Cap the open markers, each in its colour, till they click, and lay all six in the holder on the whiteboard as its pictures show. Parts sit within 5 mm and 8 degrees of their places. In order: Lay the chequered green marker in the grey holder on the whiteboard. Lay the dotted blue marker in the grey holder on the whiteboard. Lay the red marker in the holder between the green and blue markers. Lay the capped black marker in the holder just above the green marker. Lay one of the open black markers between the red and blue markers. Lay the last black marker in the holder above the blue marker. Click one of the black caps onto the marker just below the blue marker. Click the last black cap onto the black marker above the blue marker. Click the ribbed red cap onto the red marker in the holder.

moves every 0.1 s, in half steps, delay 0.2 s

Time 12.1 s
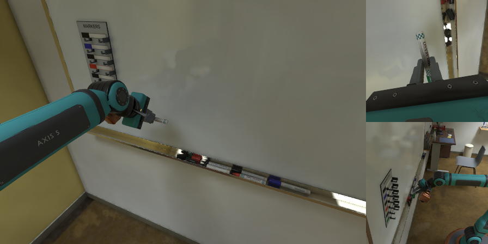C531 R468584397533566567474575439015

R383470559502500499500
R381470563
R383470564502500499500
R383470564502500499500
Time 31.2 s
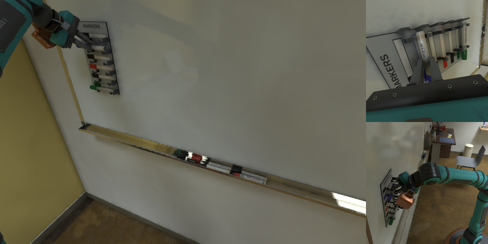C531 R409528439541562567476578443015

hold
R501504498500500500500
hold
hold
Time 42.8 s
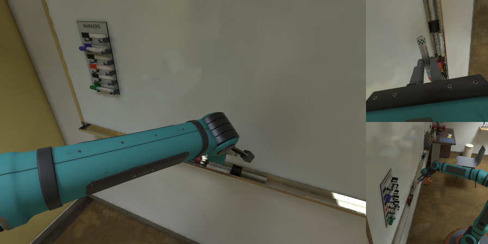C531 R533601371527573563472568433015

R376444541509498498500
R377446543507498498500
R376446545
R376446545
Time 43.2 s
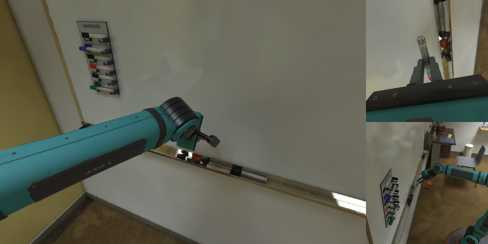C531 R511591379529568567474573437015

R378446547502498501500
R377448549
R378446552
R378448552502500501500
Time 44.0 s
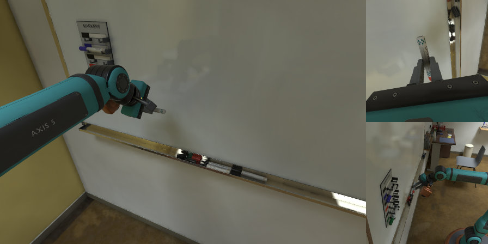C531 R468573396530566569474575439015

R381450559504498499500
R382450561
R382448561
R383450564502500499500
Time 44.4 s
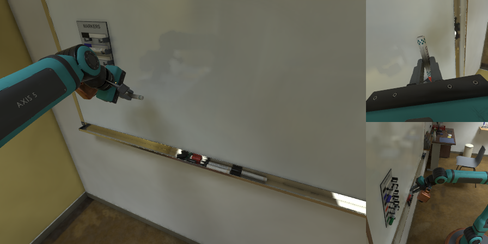C531 R447564407530565570475576440015

R385450564504500499500
R387452565
R399454560504498499500
R413460554
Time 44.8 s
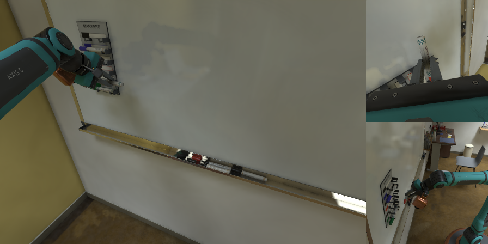C531 R427556418530564571475577441015

R434468539504500499500
R455476526
R475486514502500499500
hold
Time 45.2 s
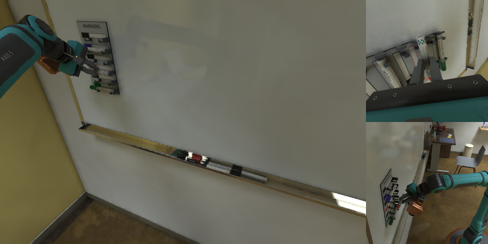C531 R411549429530562572476578442015

hold
hold
hold
hold
R502496494
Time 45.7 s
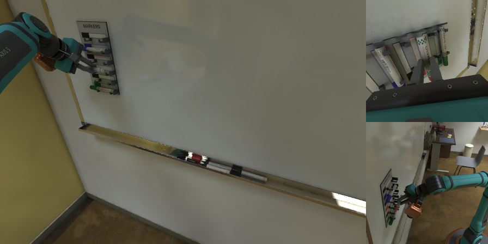C531 R408547431531562573476579443015

hold
hold
R501498496
R501498496
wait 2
R507498510
R513500527
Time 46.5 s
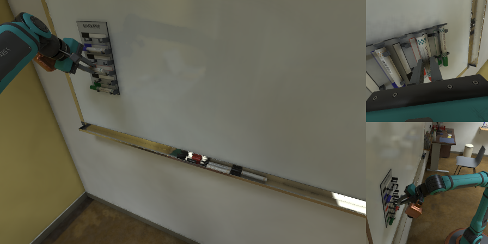C531 R408547431531562573476579443015

R518502539
R518504539
R514510525
R507518510
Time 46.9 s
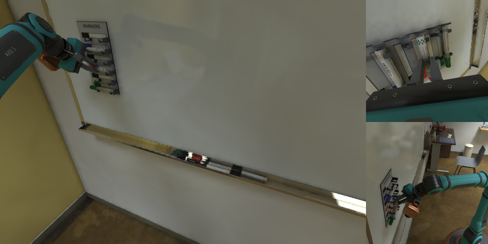C531 R410548435531562572476579443015

R500516500
R499508496
hold
hold
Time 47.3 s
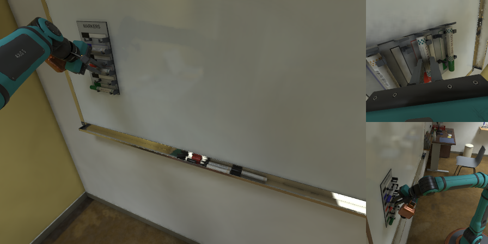C531 R412551438531562573476579443015

R501498496500500500510
R501498496500500500508
hold
hold
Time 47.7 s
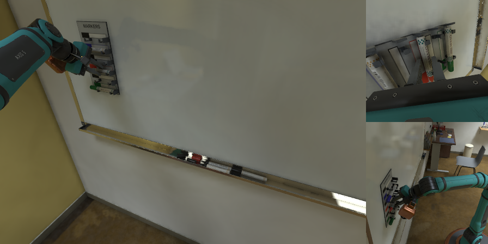C531 R412551438531562573476579443025

R498494493
R494482479
R490470462
R506472437
R531486422498500501500
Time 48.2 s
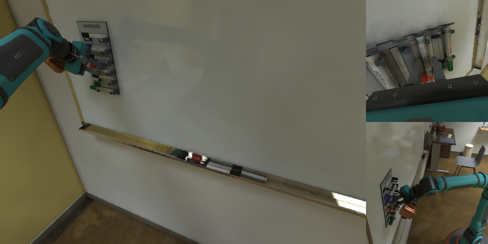C531 R411550437531562573476579443023

R564514417
R586536421495500503500
R599550427
R604554430495500503500
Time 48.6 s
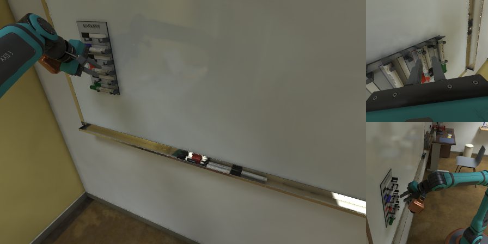C531 R417549424530562572476578442023

R606554431
R608552436496500501528
R610550438
R613550442
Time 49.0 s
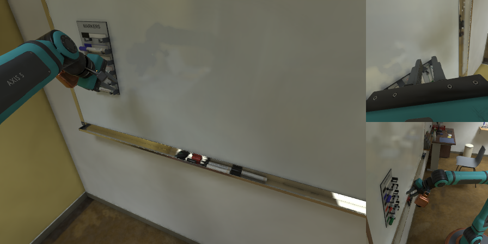C531 R435559412529564571475576440023

R613548443
R614548444498502501500
R614548446
R615548448
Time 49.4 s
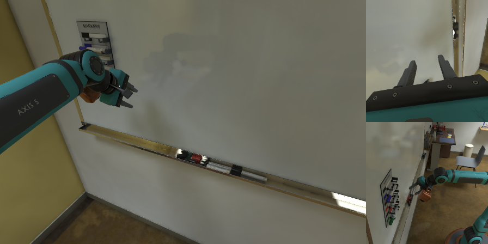C531 R455568402529565570475576440051

R615548448
R617548451
R617550451498502499500
R618548453
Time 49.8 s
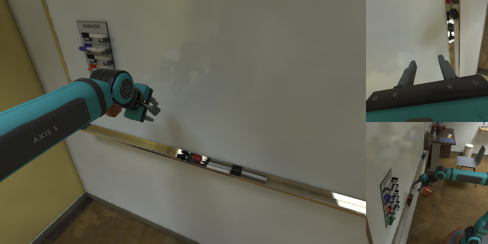C531 R476577393528566570474575439051

R618550453496500501500
R617550455493500502500
R619554458489500503500
R618554460489502503500
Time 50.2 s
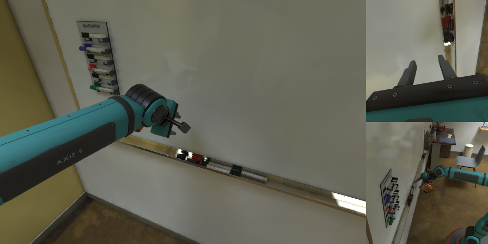C531 R494585385528567569474575439051

R618558462486502504500
R617558464484502506500
R618560468479500506500
R619562470477500508500
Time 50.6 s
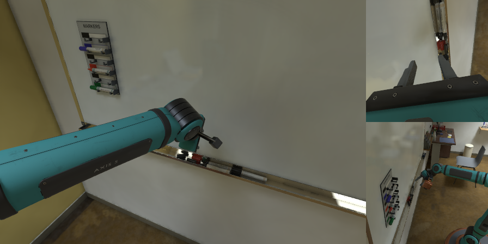C531 R517596377526572564472569433051

R619564472474500509500
R616566474472502511500
R615566478467502511500
R612564481467502513500
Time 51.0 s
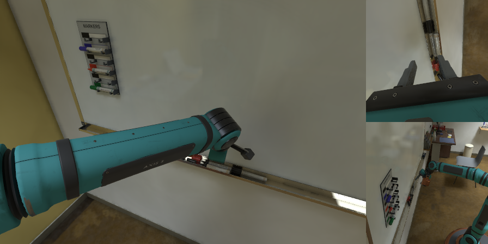C531 R538607371522582554469558425051

R600560486467500513500
R585552487469500512500
R563540491475500507500
R543526494482500505500
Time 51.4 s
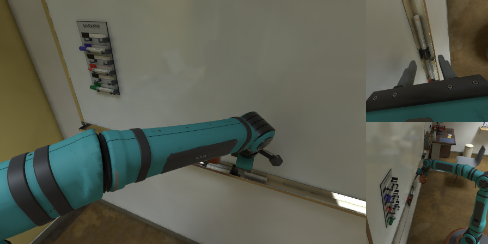C531 R557619368514592537465539415051

R524514497
hold
R500500500
hold
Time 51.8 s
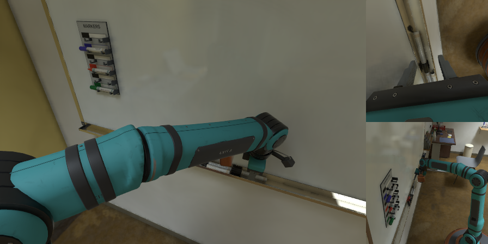C531 R565624367511596527464529412051

hold
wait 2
R496496501
R495496503
hold
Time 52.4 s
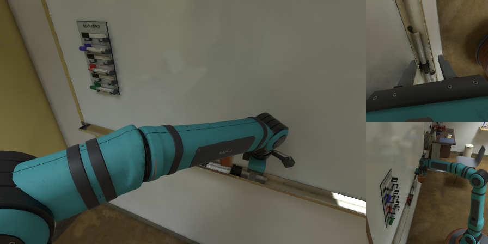C531 R565624367511596527464529412051

hold
R498498499
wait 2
R499518504
R502540509
R503554511
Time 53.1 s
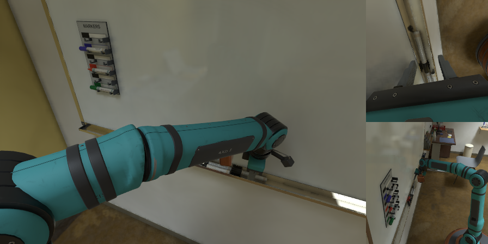C531 R565624367511596527464529412051

R503554511
R500542506
R498534501
R495520490
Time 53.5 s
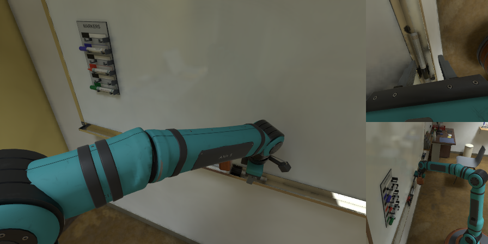C531 R566631369511596527464529412051

R490510478
R486506469
R488504471
R494486486
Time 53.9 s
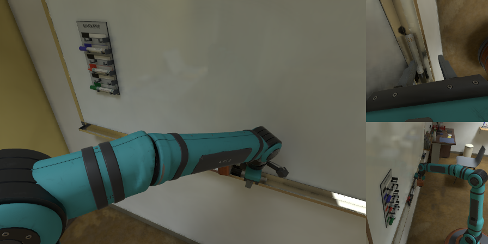C531 R565637368512595528464530412051

R501468504
R505458518
R508462523
R505478518
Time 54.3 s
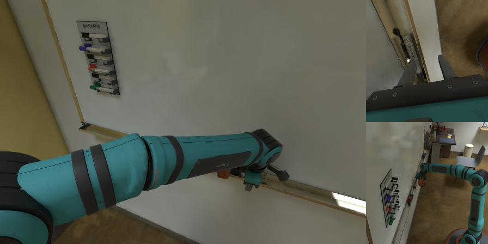C531 R564635365511595527464530412051

R502488509
hold
hold
hold
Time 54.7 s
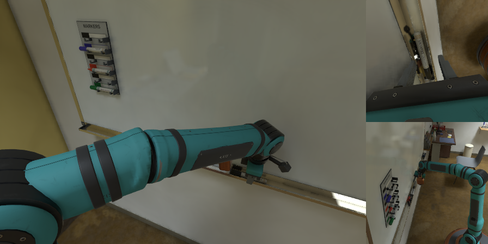C531 R565631369511596527464529412051

R499512502
R501528504
R500540506
R500538506
R499528504
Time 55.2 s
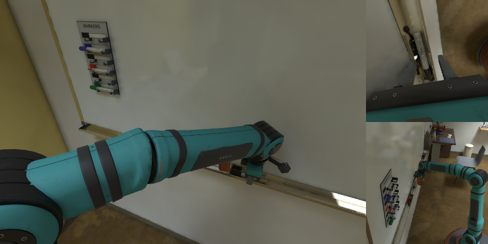C531 R565633369511596527464529412051

R499520502
hold
hold
hold
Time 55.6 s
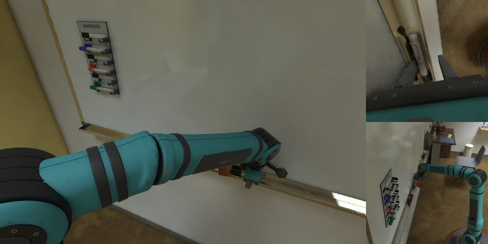C531 R566639370511596527464529412051

R496496499500502500468
hold
R498498499
hold
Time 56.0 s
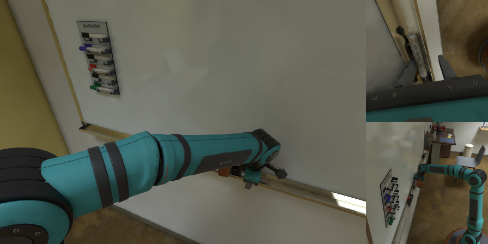C531 R566639370511596527463529412042

hold
hold
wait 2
R497482495500500500479
R497464495
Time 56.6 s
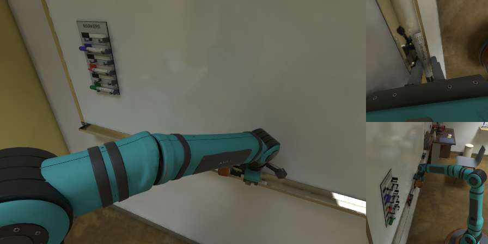C531 R566639370511596527463530412021

R496442493
R490418491502500499500
R460408493514500494500
R429422502524500488500
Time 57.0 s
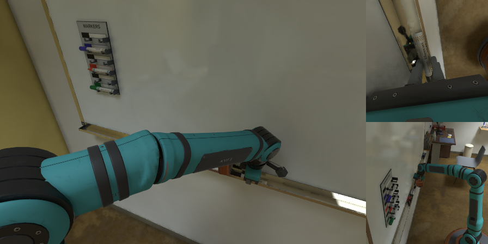C531 R566636370511596527463529412018

R402438509531500486500
R390436512534500485500
R383436514534500485500
R380436517531500486500
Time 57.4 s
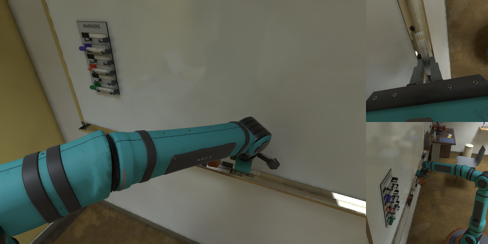C531 R553622370517590539465543417015

R382438519528500489500
R381440523526500491500
R382440526523500492500
R381440528519500491500
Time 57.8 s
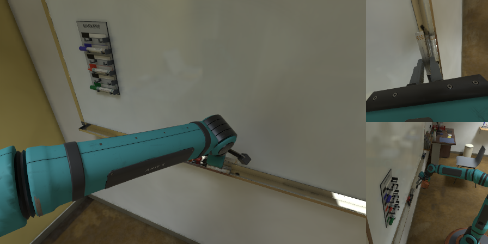C531 R533611374524580555469560426015

R381442530517500492500
R380446533514500494500
R381446536512500495500
R382446538509500496500
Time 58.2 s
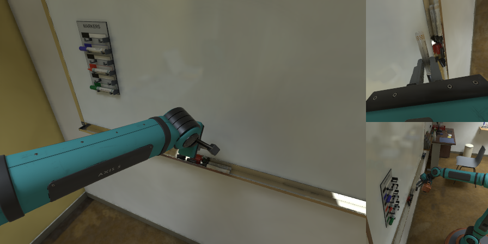C531 R512601379529572563472570434015

R382448540507498498500
R381450542505498497500
R383450545504500499500
R383450545504500499500
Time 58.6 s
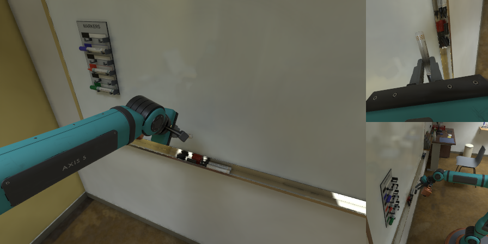C531 R492593386531568567474574438015

R384452547504500499500
R383452549505500497500
R383452551505500497500
R385452552507500496500
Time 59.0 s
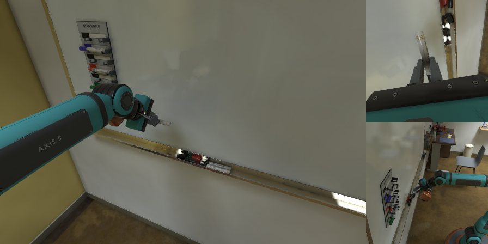C531 R471584395532566568474575440015

R384452554512498495500
R386452554514498494500
R386452556517500492500
R387452558519500493500
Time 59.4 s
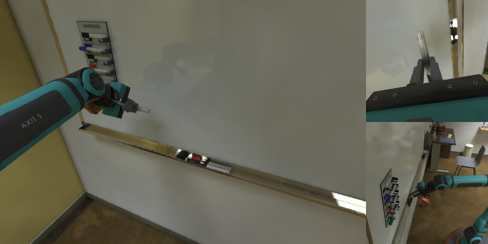C531 R451576404534561571476579444015

R386454562521500492500
R388452563526500491500
R390454563529500488500
R394454563533500487500
